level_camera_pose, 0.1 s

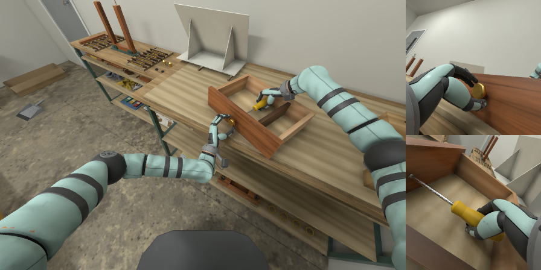R 253 425 468, -18 97 -13, -56 0 83, 0, tips 12 34 103, 17 43 103, 4 41 103. L 103 404 361, 81 0 58, 47 59 -65, 39, tips 12 -14 105, 20 -65 106, 6 -65 105. Base. Head 0 42. Camera 464, 0 80 60, 100 0 0
R563606367482597487444500583000t500500500i500500500m500500500 L526601340581500558547559435039t500500500i500500500m500500500 B500500500 E500500

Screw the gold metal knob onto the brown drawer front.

R563606367482598487444501583000t504513495i500490496 L526601340581500558557519420028t500495500i500506500m500507500
